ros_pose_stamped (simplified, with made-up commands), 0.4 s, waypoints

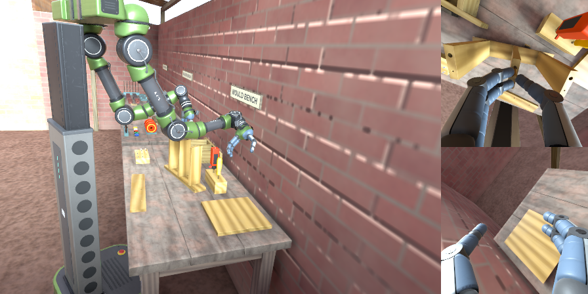R 473 -494 321, -65 -49 -58, -35 87 -35, 94, tips 0 -56 145, 12 55 147, -12 55 147. L 498 -38 290, 0 0 -100, -1 -100 0, 2, tips 0 10 145, 12 -9 147, -12 -8 146. Base. Camera -457 -1317 745, 66 68 -31, 73 -67 8
right_pose: {position: {x: 0.4732, y: -0.4940, z: 0.3209}, orientation: {x: 0.093, y: -0.883, z: 0.238, w: 0.395}}
right_gripper: {position: 0.0943}
right_thumb: {thumb_x: 0.0000, thumb_y: -0.0564, thumb_z: 0.1453}
right_index: {index_x: 0.0115, index_y: 0.0553, index_z: 0.1467}
right_middle: {middle_x: -0.0115, middle_y: 0.0546, middle_z: 0.1467}
left_pose: {position: {x: 0.4977, y: -0.0385, z: 0.2902}, orientation: {x: 1.000, y: -0.005, z: 0.000, w: 0.001}}
left_gripper: {position: 0.0016}
left_thumb: {thumb_x: 0.0000, thumb_y: 0.0103, thumb_z: 0.1453}
left_index: {index_x: 0.0115, index_y: -0.0092, index_z: 0.1468}
left_middle: {middle_x: -0.0115, middle_y: -0.0077, middle_z: 0.1462}
base: {forward: 0.0000, left: 0.0000, turn_left: 0.000}

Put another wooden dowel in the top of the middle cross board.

right_pose: {position: {x: 0.4733, y: -0.4939, z: 0.3209}, orientation: {x: 0.093, y: -0.883, z: 0.238, w: 0.395}}
right_gripper: {position: 0.0945}
right_thumb: {thumb_x: 0.0000, thumb_y: -0.0570, thumb_z: 0.1459}
right_index: {index_x: 0.0115, index_y: 0.0550, index_z: 0.1467}
right_middle: {middle_x: -0.0115, middle_y: 0.0549, middle_z: 0.1466}
left_pose: {position: {x: 0.4981, y: -0.0385, z: 0.2834}, orientation: {x: 1.000, y: -0.005, z: 0.000, w: 0.001}}
left_gripper: {position: 0.0009}
left_thumb: {thumb_x: 0.0000, thumb_y: 0.0094, thumb_z: 0.1453}
left_index: {index_x: 0.0115, index_y: -0.0082, index_z: 0.1465}
left_middle: {middle_x: -0.0115, middle_y: -0.0083, middle_z: 0.1461}
base: {forward: 0.0002, left: 0.0005, turn_left: 0.000}
